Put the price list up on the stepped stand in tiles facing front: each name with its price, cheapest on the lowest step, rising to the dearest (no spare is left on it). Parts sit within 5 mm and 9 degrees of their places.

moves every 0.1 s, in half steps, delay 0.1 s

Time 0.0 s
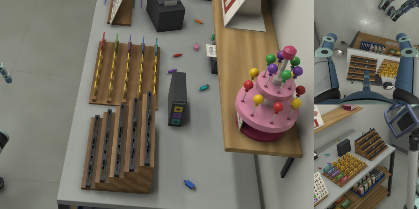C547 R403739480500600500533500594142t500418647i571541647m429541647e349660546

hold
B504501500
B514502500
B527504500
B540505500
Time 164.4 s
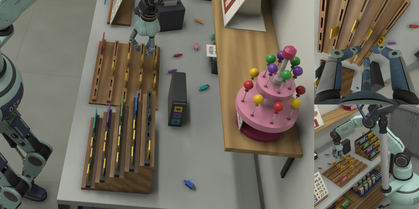C547 R522795593500600500600500496030t500477646i519512646m480511646e454689567

R499542513
R499524502
R500512500
R500506500
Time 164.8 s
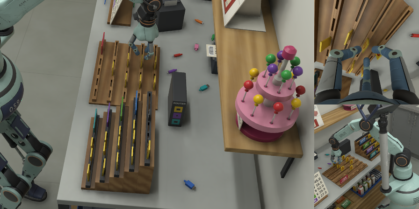C547 R522803596500600500600500496030t500477646i519512646m480511646e456692568

hold
hold
hold
R499512498500502500500t500504500i497498500m504498500
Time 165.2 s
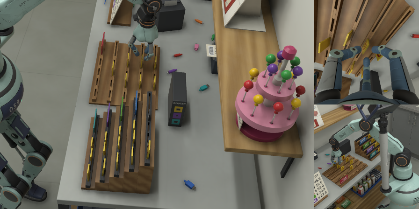C547 R522804596500600501600500496030t500477646i519512646m480511646e456692568

R499522498
R500526500t500504500m504498500
R500526500t500504500i497498500m504498500
R500522500t500504500i497498500m504498500
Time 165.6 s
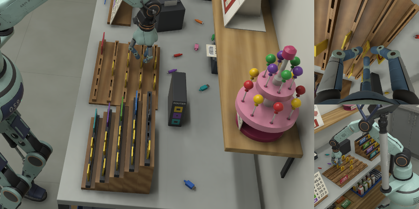C547 R522809596500600501600500495021t500482646i516510646m484509646e458694569

R502514499t500504500i497498500m504498500
R500506500t500504500i497498500m504497500
Rt500504500i497498500m504497500
R500500500t500504500i497498500m504497500
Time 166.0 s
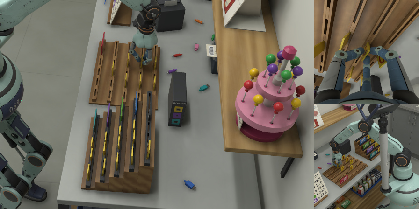C547 R522811596500600501600500495012t500487646i513508646m489506647e459695569

Rt500504500i496498500m504497500
Rt500501500i496498500m501500500
Rt500499500i496498500
Ri496497500
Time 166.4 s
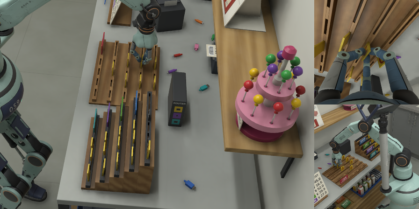C547 R522811596500600501600500495007t500488647i509506647m491506647e459696569

R500498500i496497500
R500492500i495497500
R500476500t500507497i493495495m508495495
R499456498t500518491i481489485m520488486
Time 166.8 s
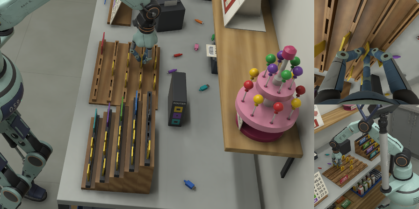C547 R522809596500600501600500495004t500487647i506504647m491505646e458694569

R499430490t500526483i472483473m530482474
R500408479t500527482i471482471m531482472
R501402460i471482471
R502406441
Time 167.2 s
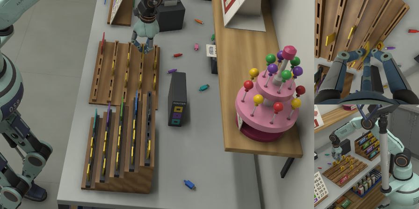C547 R522791591500600501600500495000t500490646i504504645m495504645e451685564

R504420426
R504430412
R504446405
R504454399498498501500
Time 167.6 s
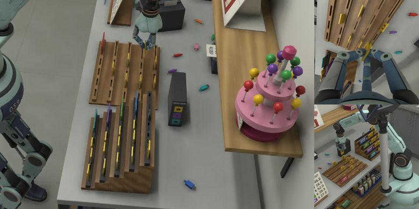C547 R523775573500600501600500495000t500490646i504504645m495504645e445678555

R505460394
R502468393
R504472391
R505478388
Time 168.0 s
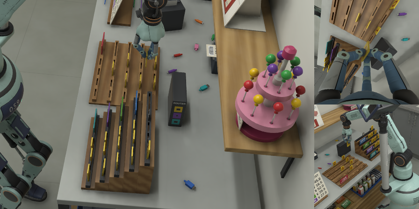C547 R524768550500600501600500496000t500490646i504504645m495504645e442676546

R504480391
R503478389
R504478391
R505480388
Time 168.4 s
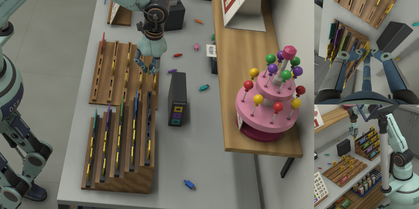C547 R524763526500600501600500496000t500490646i504504645m495504645e442677538

R503480389
R503480389
R503480389501498502500
R504482391
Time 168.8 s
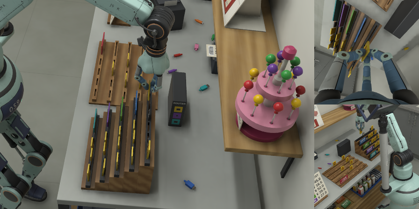C547 R525758502499600502600501497000t500490646i504504645m495504645e445681529

R506490390498500501500
R504502393
R503530410
R502554435
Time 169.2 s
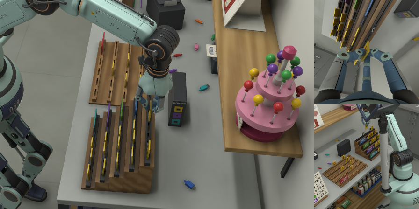C547 R526759479499600502600501497000t500490646i504504645m495504645e450690518

R503554466
R502536491
R500520500
R499510502
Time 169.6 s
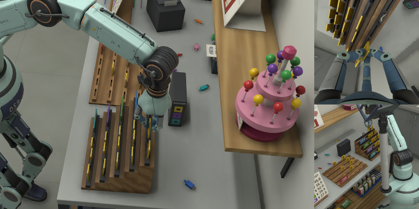C547 R526768475499600501600501497000t500490646i504504645m495504645e452693515

R500506500
hold
hold
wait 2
R501504504500502500500
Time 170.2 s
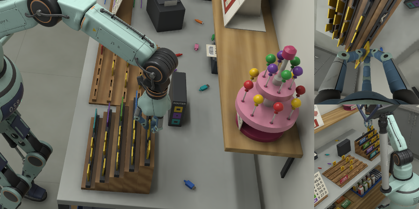C547 R526769475499600501600501497000t500490646i504504645m495504645e452693515

R503510503500506500500
R503514503
R501516502
R500516500
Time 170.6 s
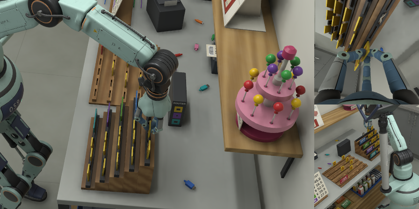C547 R527772476499600501600501494000t500490646i504504645m495504645e452694515

R499518498
R500516500
R500512500
hold
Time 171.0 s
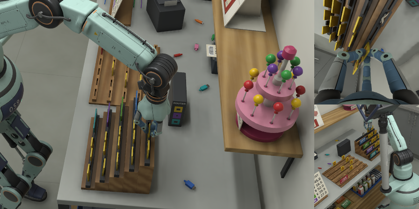C547 R527775475499600501600501494000t500490646i504504645m495504645e453694515

hold
Rt500520488i477486480m523486481
Rt500507497i491495495m509495495
Rt500499500i501500500m499500500
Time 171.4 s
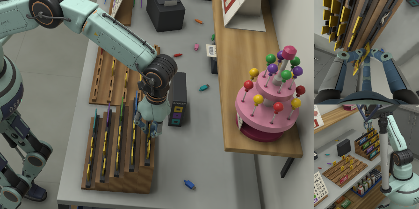C547 R527775475499600501600501494000t500490646i505504645m494504645e453694515

R500500500t500497500i502501500m497501500
R500498500t500495499i504502499m496502499
R500494500t500488499i512506500m489506500
R500480500t500487500i512506501m489506501
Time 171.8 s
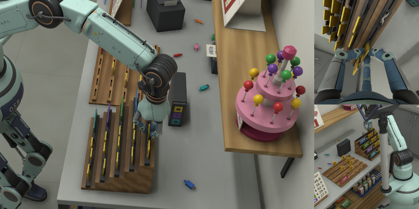C547 R527774475499600501600501494011t500483645i509506645m490507645e452694515

R499464504t500493501i510505501
R495450524t500499501
R490448551m498501501
R483470578i502501500
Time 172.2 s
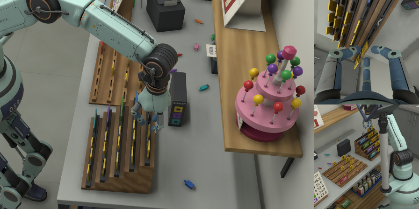C547 R526765481499600501600501494029t500476646i519511646m481512646e449689519

R479500593
R480514597
R479518602500498500500
R479518600
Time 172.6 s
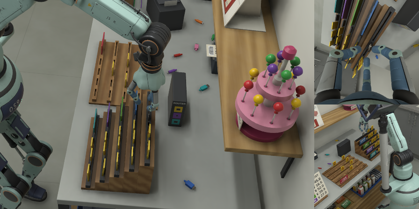C547 R521766502499600500600501495030t500477647i520512646m480512647e443679529

R479518602
R479518600
R480518597
R479518600
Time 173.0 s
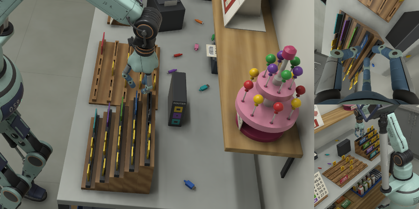C547 R516770523499600500600501495030t500477647i520512646m480512647e438674538

R479520600
R479524600
R480528597502500499500
R481536593
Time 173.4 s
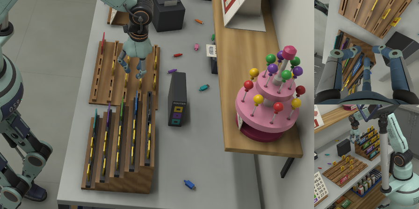C547 R512776545500600500600500495030t500477647i520512646m480512647e436672545

R482546590
R484560582
R485570571
R488580553502498499500
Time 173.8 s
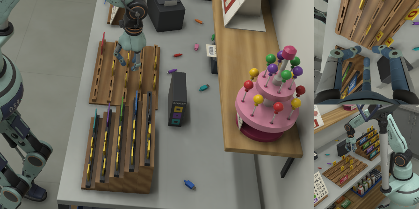C547 R508788563499600500600501495030t500477647i520512646m480512647e440674551

R492584536
R497568518
R498544507
R501522502
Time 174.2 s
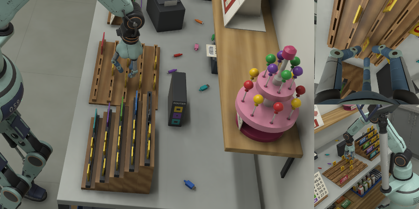C547 R507802568499600500600501496030t500477646i520512646m480512647e446679554

R500510500
R500504500
R500502500
R500502500
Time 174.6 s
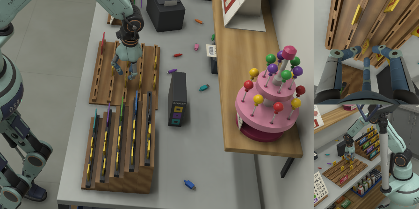C547 R507804568500600501600500496030t500477647i520512646m480512647e447680554

hold
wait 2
R500510500t500505500i496498500m504497500
R499520498
R499526498498500499500t500505500m504497500
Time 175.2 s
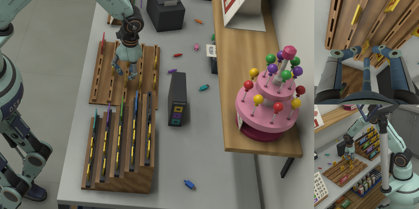C547 R507805568500600501600500496027t500479647i519511646m482511647e448681554

R500526500t500505500i496498500m505497500
R500520500500500500500t500505500i496498500m505497500
R500514500t500505500i496498500m505497500
Rt500505500i496497500m505497500
